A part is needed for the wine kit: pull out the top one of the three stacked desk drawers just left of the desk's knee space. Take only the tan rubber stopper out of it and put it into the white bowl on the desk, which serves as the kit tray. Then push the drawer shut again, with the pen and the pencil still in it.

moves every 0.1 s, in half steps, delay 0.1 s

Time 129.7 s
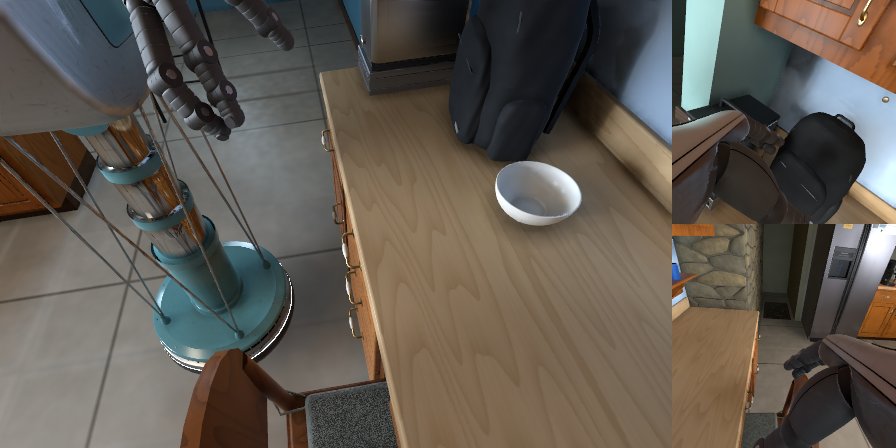C551 R483535318554583486475500403096t515488623i521606624m504606625e452473286 L498531444570548448446488416096t515512623i521394624m504394625e415550493

hold
R504508503504500501500t500506501i500494501m500494500
R507518505510500501500t500511501i500489501m500488500
R513534510518500503500t500511501i500488501m500488500
R520548515527502506500t500512500i500488500m500488500
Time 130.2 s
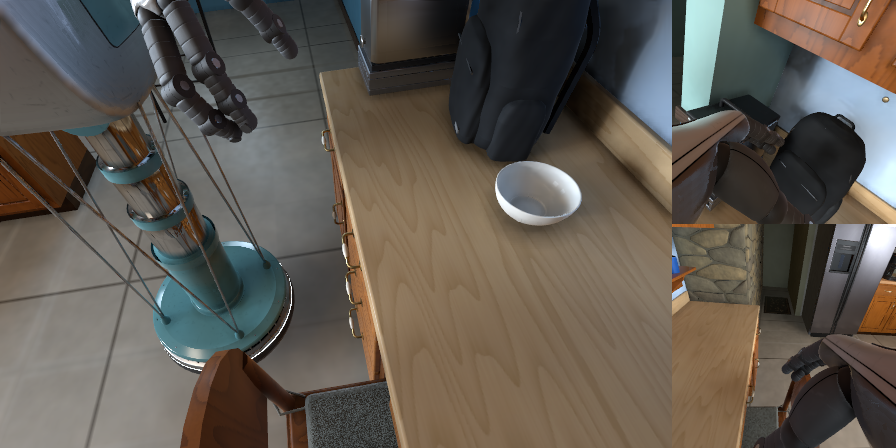C551 R485539320554584491474506404083t515498624i521595626m504596625e451475285 L498531444570548448446488416096t515512623i521394624m504394625e415550493

R522560519531500508500t500512500i500489500m500488500
R521566523535496509500t500512500i500489500m500488500
R521570525535494509500t500513500i500489500m500488500
R520572527535494509500t500511500i500489500m500488500
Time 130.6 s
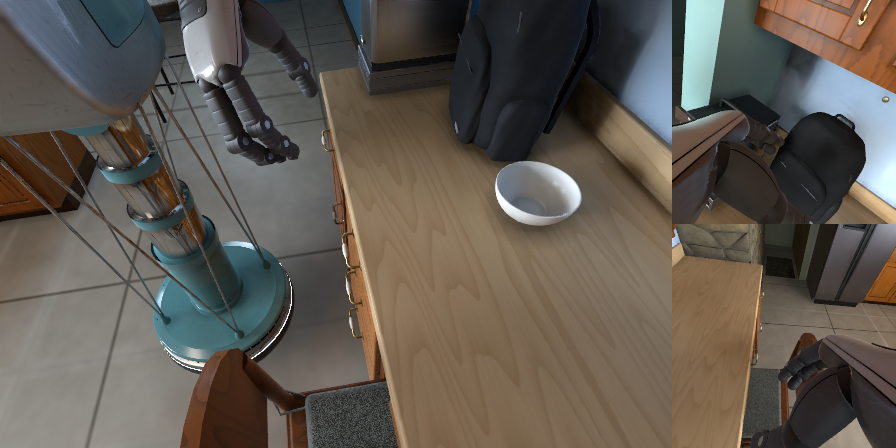C551 R489553325548587513475528407055t515511624i521582626m504582625e449481282 L498531444570548448446488416096t515512623i521394624m504394625e415550493

R518576529537492509500t500502500i500498500m500499500e488538484
R520576529537492507500t501512498i500492499m500496499
R520578527536494503500t500502500i500497500m500497500
R522580527536494499500t500503500
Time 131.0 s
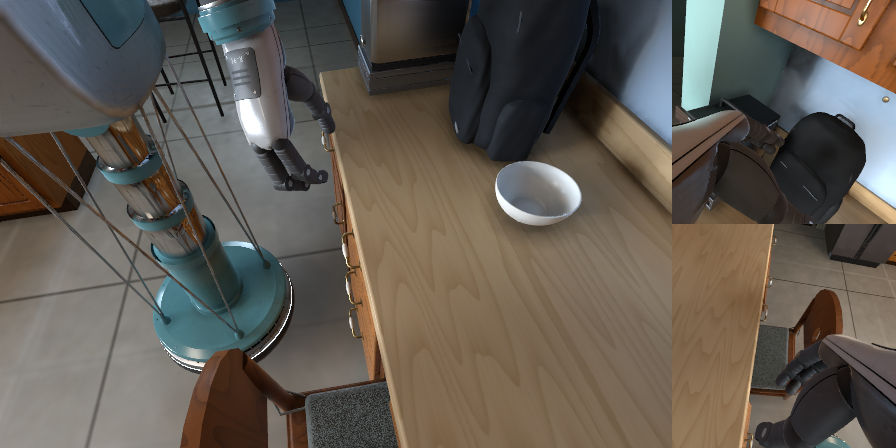C551 R494570332542582537477550416038t516522624i521573625m504576625e448489280 L498531444570548448446488416096t515512623i521394624m504394625e415550493

R521582525537496495500t500506499i500494499m500497499
R521582523537498493500t501518496i500488497m500494498
R519582523538500491500t500499500i500501500m500500501
R515582522538502491500m500501501
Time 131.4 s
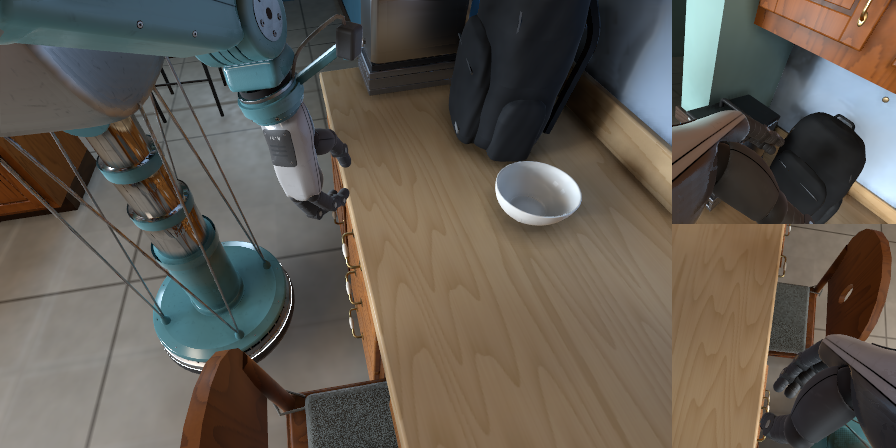C551 R498587338545567558481571433022t516531622i521565624m504571624e447497280 L498531444570548448446488416096t515512623i521394624m504394625e415550493

R507580521538504491500m500503501e501542508
R499578524537506493500e504544513
R490576525537506497500
R482574528536506499500
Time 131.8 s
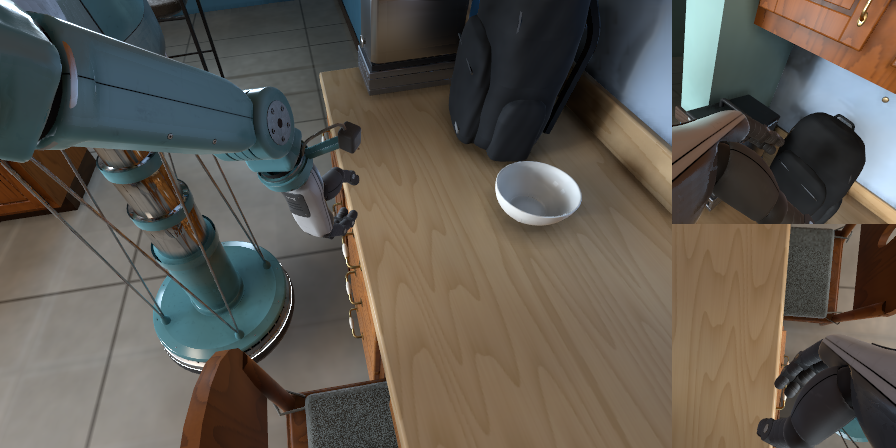C551 R499604345551545574482589458037t515521624i521573625m504573625e448507283 L498531444570548448446487416096t515512623i521394624m504394625e415550493

R478570529536506501500
R471568532536508501500
R469564534536510501500
R467562536535514499500
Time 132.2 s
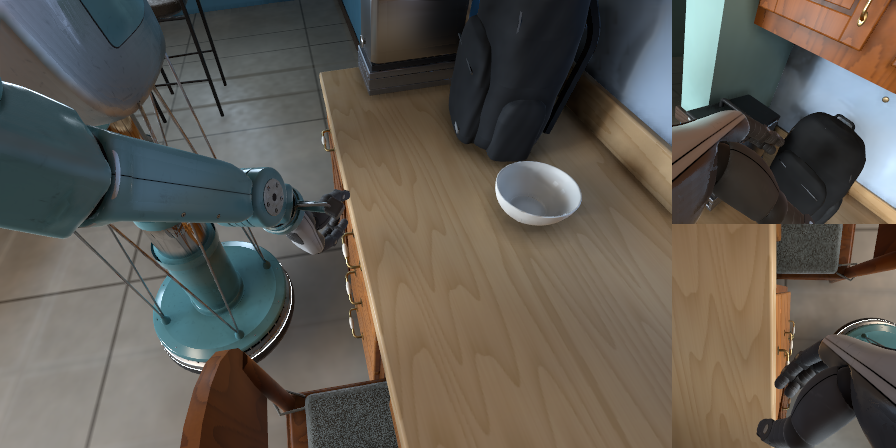C551 R494616351554527580480596480038t515520624i521573625m504573625e443522286 L498531444570548448446487416096t515512623i521394624m504394625e415550493

R469556536527518496500
R468548530515522494500
R468540528509524495500
R468534526502526500500e390580533
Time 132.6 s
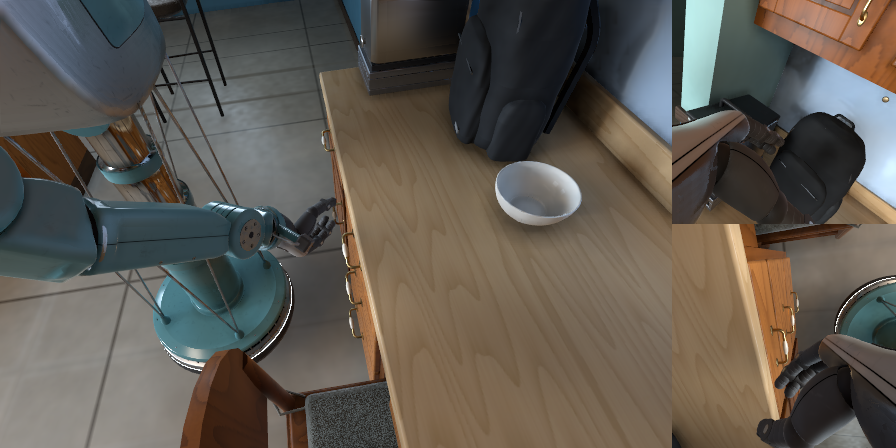C551 R488626358565514574483598497038t515520624i521573625m504573625e426541290 L498531444570548448446487417096t515512623i521394624m504394625e415550493

R470526526495528503500e380576546
R473516518493526505500e390562549
R480510509493522505500e417542545
R489506505495514503500e451524529
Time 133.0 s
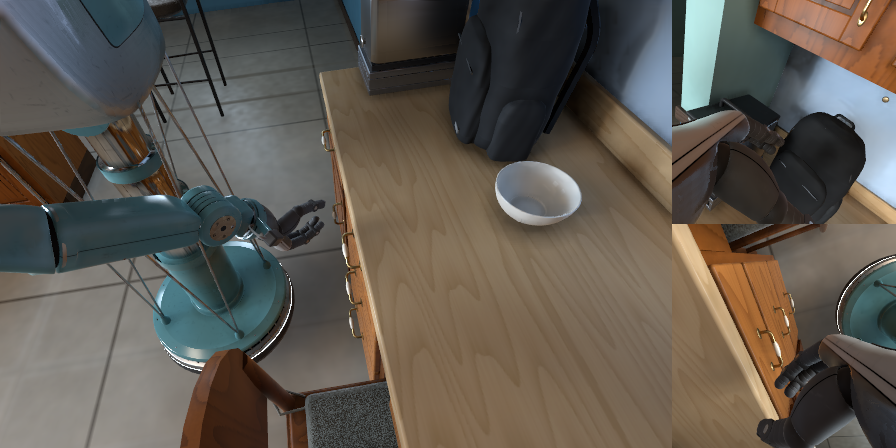C551 R482630362577519560478598497038t515520624i521573625m504573625e406554299 L498531444570548448446488417096t515512623i521394624m504394625e415550493

Re480510515
hold
hold
R500500500
hold
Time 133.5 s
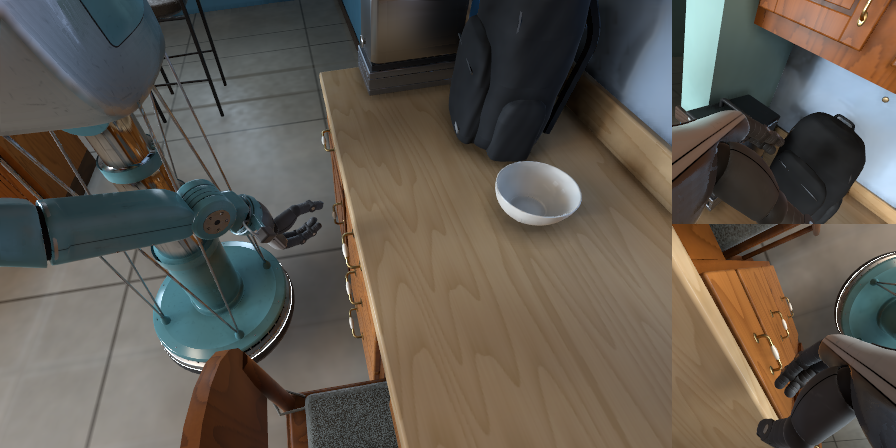C551 R482630362578520559478598496038t515520624i521573625m504573625e403555301 L498531444570548448446488416096t515512623i521394624m504394625e415550493

R500506500e493512505 L500508500e502508500
R500518500e486526510 L500520500e502520500
R500532500e484540514 L500532500e504534501
R500542500500500502500e486548514 L502542500e502542500
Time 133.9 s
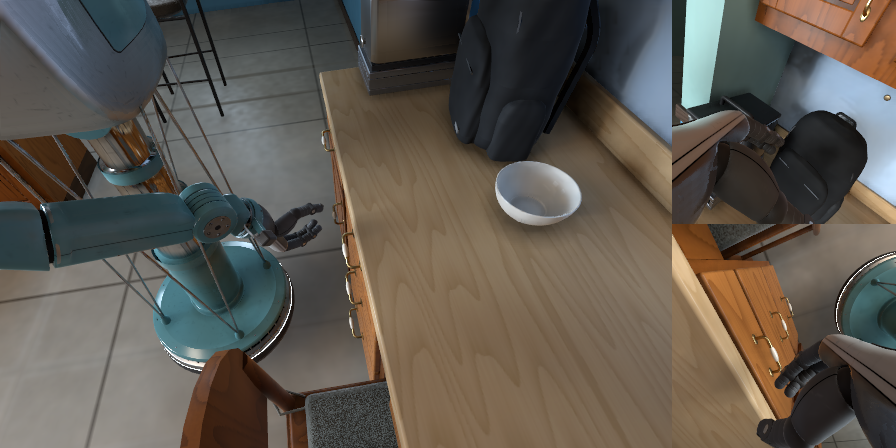C551 R482634362578520559478598496038t515520624i521573625m504573625e401560302 L498535444570548448446487416096t515512623i521394624m504394625e415554494

R500552500e490552515 L502552500e498548500
R500554500e492550515 L500554500e496550499
R500548500e492548511 L500548500e500546500
R500542502e493546507 L500542500e504544501
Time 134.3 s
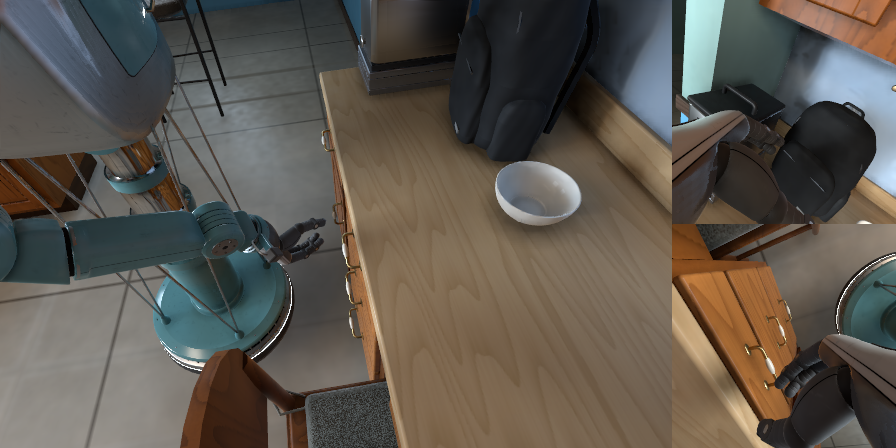C551 R482645362578520559477597496038t515520624i521573625m504573625e399570305 L498546444570548448447487416096t515512623i521394624m504394625e415564494

R500544500e493546507 L500544500e504546501
R498546500e493546507 L500546500e504546501
R498546500e493546507 L500546500e504546499
R500544500e495544507 L500542500e506546499
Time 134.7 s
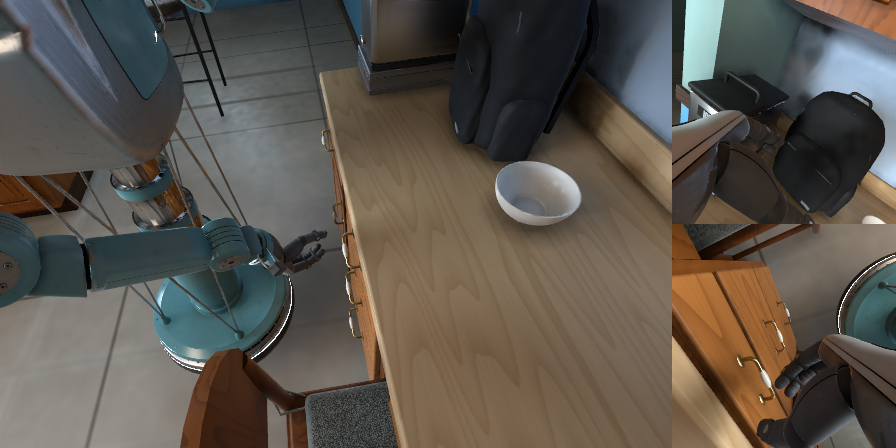C551 R482656362578520559477597496038t515520624i521573625m504573625e398580307 L498557444570548448447488416096t515512623i521394624m504394625e415574494

R500542500e495544507 L500542500e508546499
R500542500e495544507 L500542500e508546499
R500542500e495544507 L500542500e508546499
R502542500e495544509 L500542500e508546499
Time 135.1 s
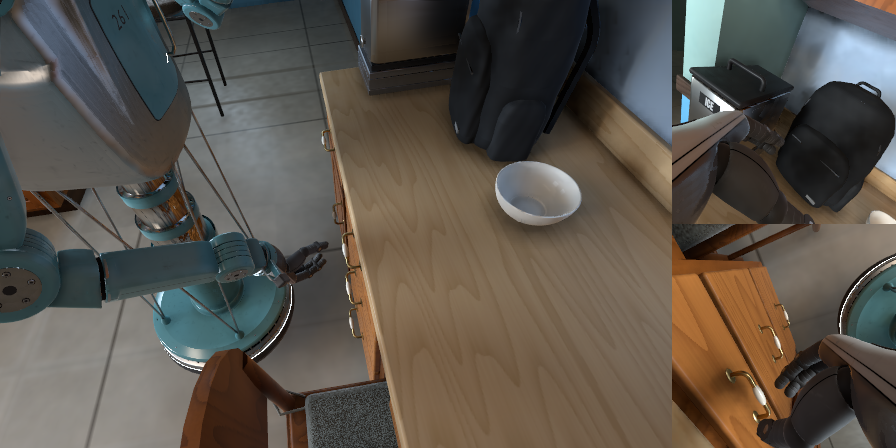C551 R482664362578520559477597496038t515520624i521573625m504573625e397590308 L498565444570548448447488416096t515512623i521394624m504394625e417584494

R500542500e493544509 L500542500e508546499
R500538500e491544509 L500538500e510546499
R500530500e489542508 L500530500e516542498
R502518500e489532508 L500518500e516530498
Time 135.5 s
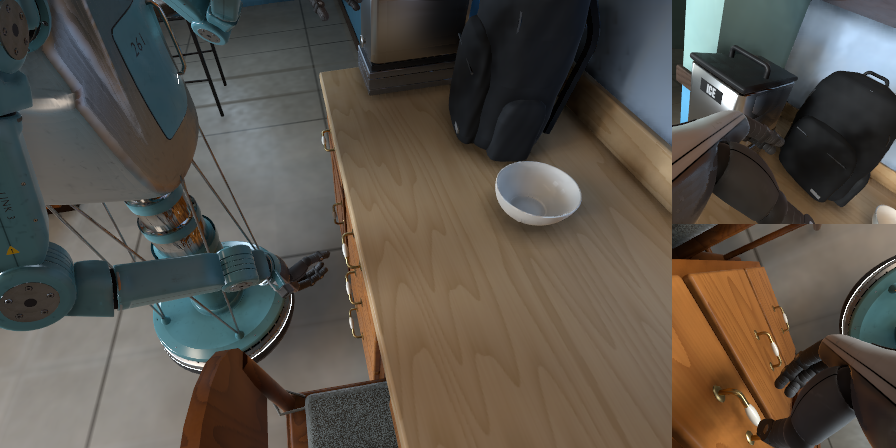C551 R482672362578520559477597496038t515520624i521573625m504573625e395599310 L498572444570548448446488416096t515512623i521394624m504394625e419594494

R502508500e493514509
Re497502506 L498500498
hold
L500504500
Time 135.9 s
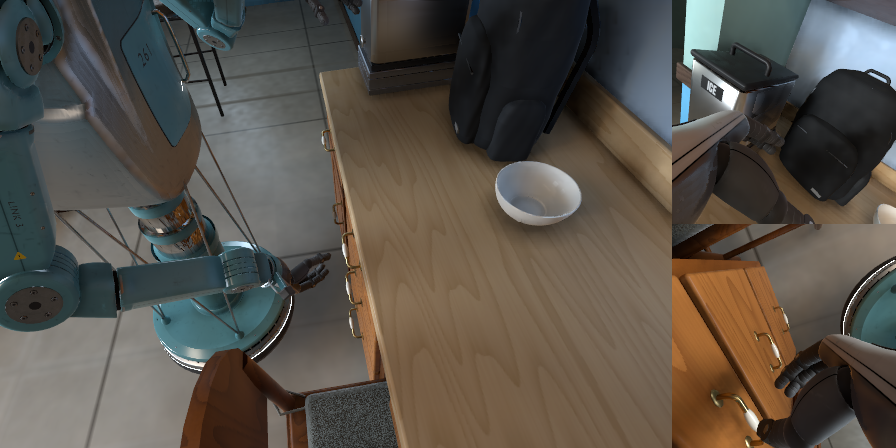C551 R482673362578520559477597496038t515520624i521573625m504573625e394601311 L498573444570548448446488416096t515512623i521394624m504394625e420595494

hold
hold
R507502505t500501500
R518504515500500498500t500509499i500494499m500497499
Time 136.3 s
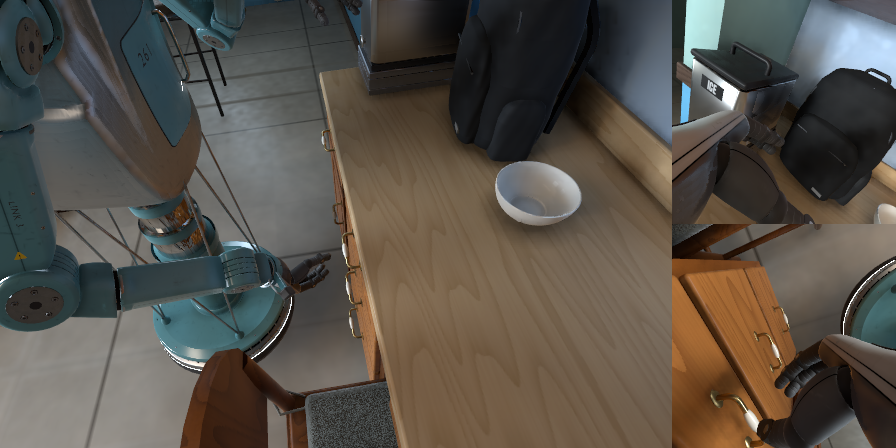C551 R483673362578520559477597496038t515520624i521573625m504573625e395601311 L498573444570548448446488416096t515512623i521394624m504394625e420595494

R529504522t500503500i500497500m500497500
R537506527t500506500i500496500m500498500
R536508529t501514497i500491498m500495499
R536508529t500501500i500499500m500499500
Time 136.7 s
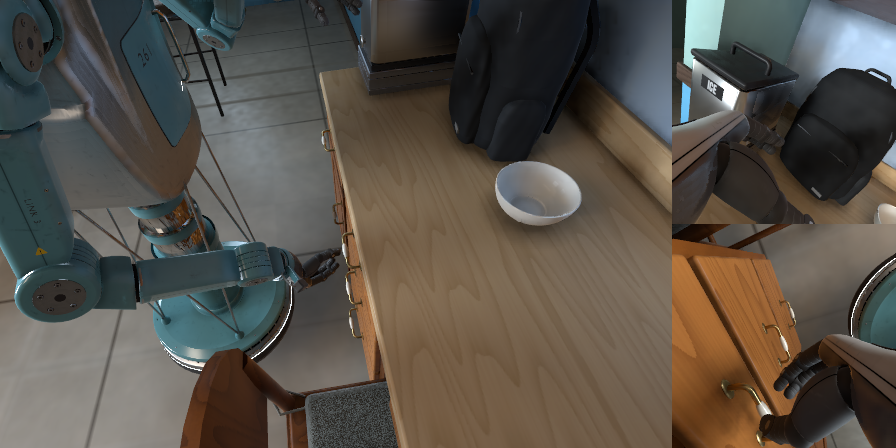C551 R490674367578519559478598497025t516529624i521567625m504570625e400604317 L498573444570548448447488416096t515512623i521394624m504394625e420595494

R531508525t500507498i500494499m500496499
R526506518t499491502i500505501m500501501
R518504515502500500500i500504501
R514504512
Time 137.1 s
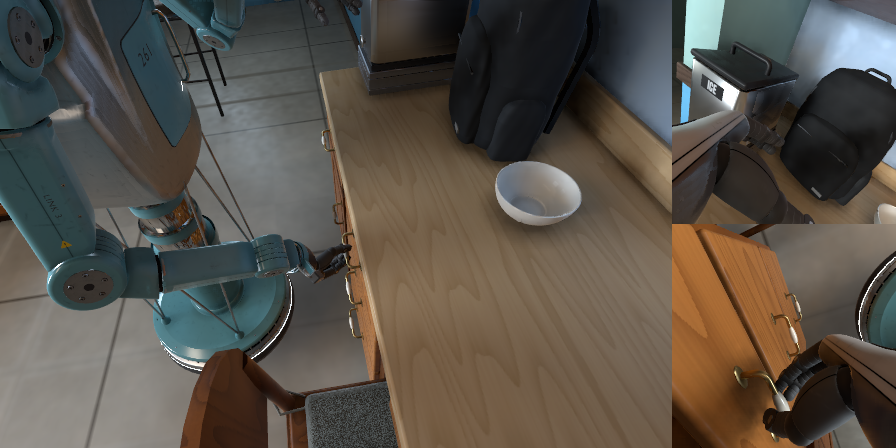C551 R496675372578519559478598497025t515527624i521567625m504569625e406606321 L498573444570548448447488416096t515512623i521394624m504394625e420595494

R509502507
hold
R502500500
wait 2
Rt501504500i500496500m500497500
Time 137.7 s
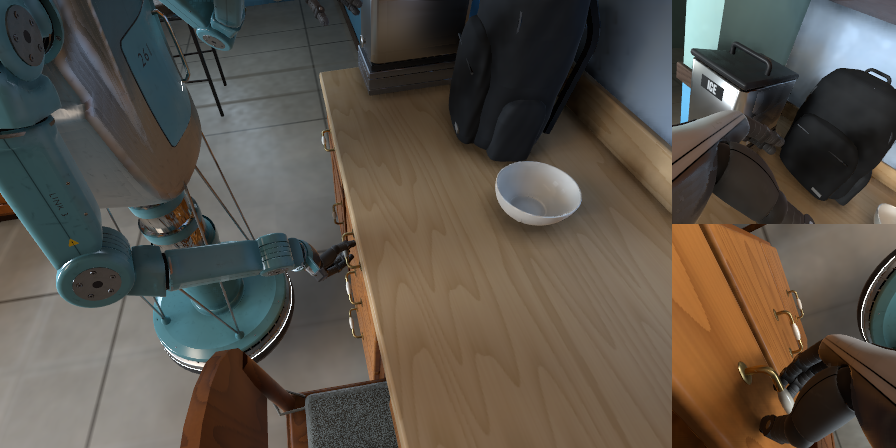C551 R497676373578519559478598497029t514525624i521569625m504569625e407606322 L498573444570548448446488416096t515512623i521394624m504394625e420595494

Rt501506500i500495500m500495500
Ri500494500m500495500
Rt500505500i500494500m500495500
Rt500504500i500494500m500495500
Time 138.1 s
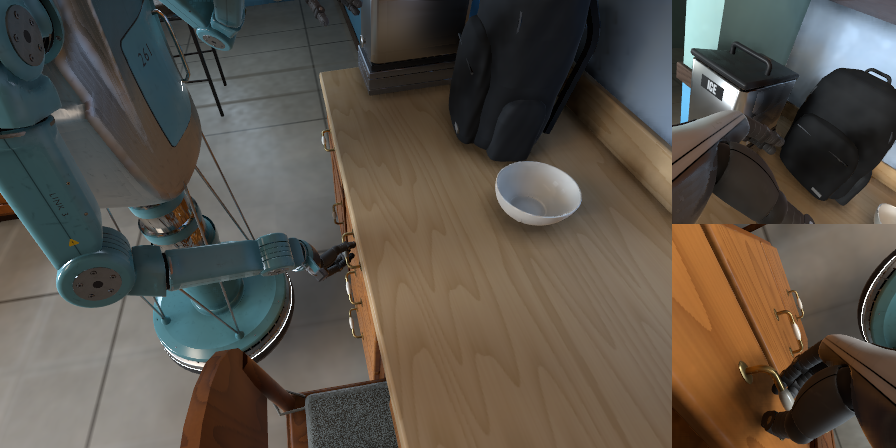C551 R497675373578519559478598497018t515530624i521563626m504564625e407606322 L498573444570548448446488416096t515512623i521394624m504394625e420595494

Rt500504500i500494500m500495500
Rt500504500i500494500m500495500
Rt500504500i500494500m500495500
Rt500504500i500494500m500495500
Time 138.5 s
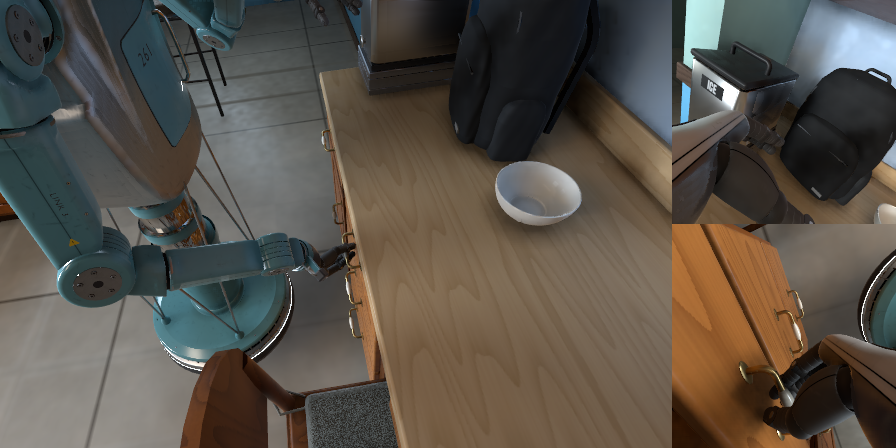C551 R497675373578519559478598497007t515535624i521556626m504558625e407606322 L498573444570548448446488416096t515512623i521394624m504394625e420595494

Rt500504500i500494500m500495500
Rt500505500m500499500
Rt500505500i500498499
Rt500505500
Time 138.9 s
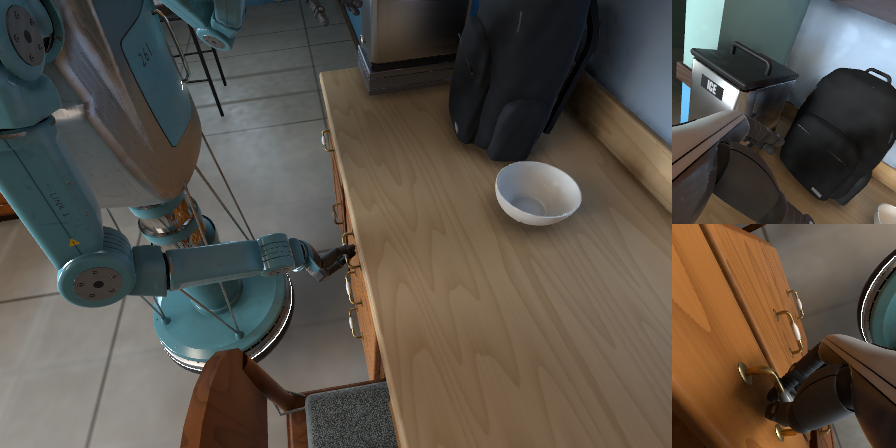C551 R497676373578519559478598497000t515540625i522554627m504556626e407606322 L498573444570548448446488416096t515512623i521394624m504394625e420595494

R502498502498500500500t501508497i499490496m500495498
R500498500t502518492i498483493m500491496
R488500498t503527485i497477489m501488494
R474498496i498477489
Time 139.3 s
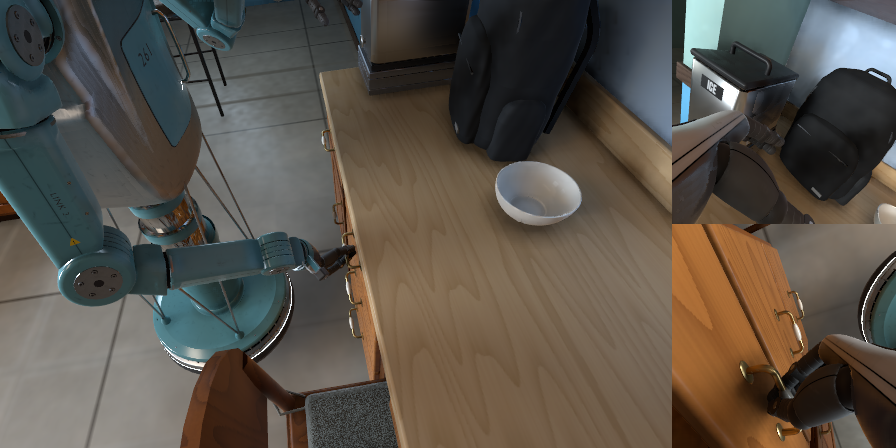C551 R497676373578519559478598497000t515544623i521552626m504552625e406606322 L498573444570548448446487416096t515512623i521394624m504394625e420595494

R456498494i498477489
R443500490
R427500488
R415498486
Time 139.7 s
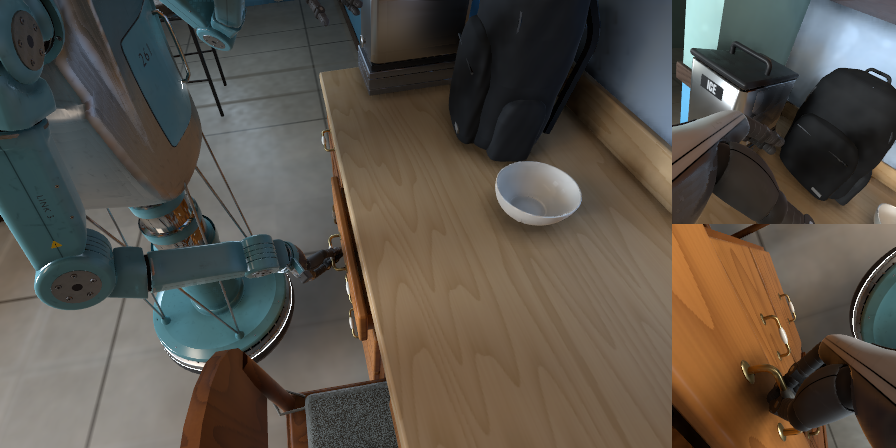C551 R486676371578519559478598497000t515545623i521551626m505551624e397605320 L498573444570548448446487416096t515512623i521394624m504394625e420595494

R407498485
R405500485
R405500485
R405500485e431466488
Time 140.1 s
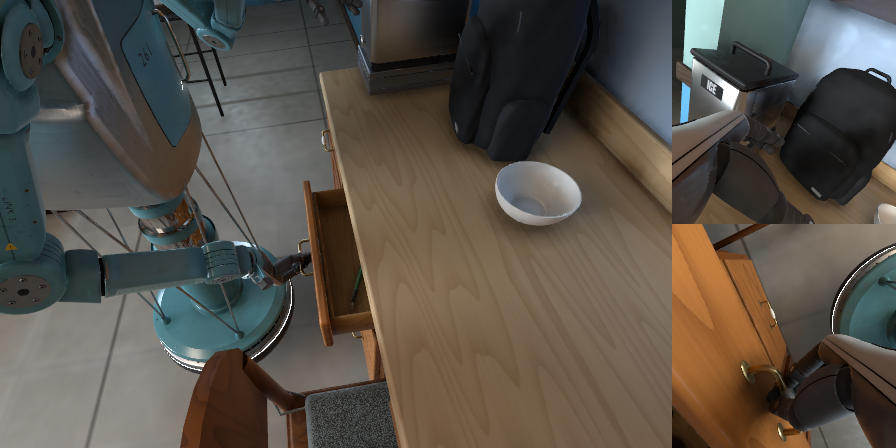C551 R464676368578519559478598497000t515545623i521551626m505551624e382599316 L498573444570548448446487416096t515512623i521394624m504394625e420595494

R403500484e435464487
R405500485e439462487
R407500483e447460486
R411500483
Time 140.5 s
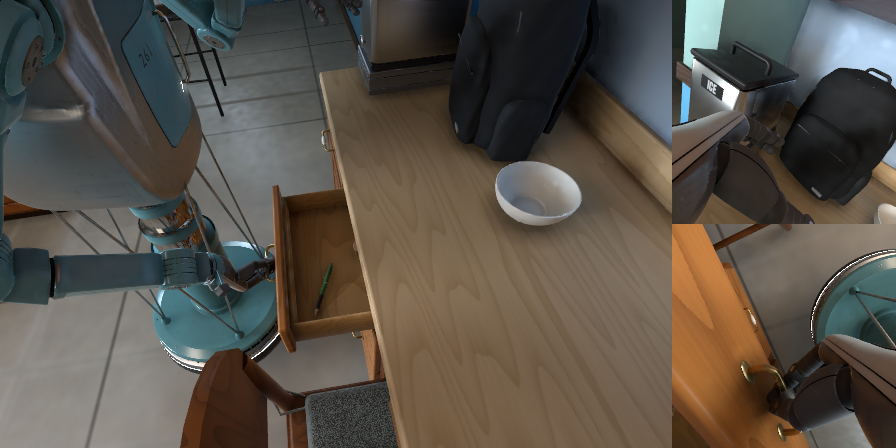C551 R447676365578519559478598497000t515545622i521551626m505551624e370592314 L498573444570548448446488416096t515512623i521394624m504394625e420595494

R421500485
R435500487
R453500491
R467500493
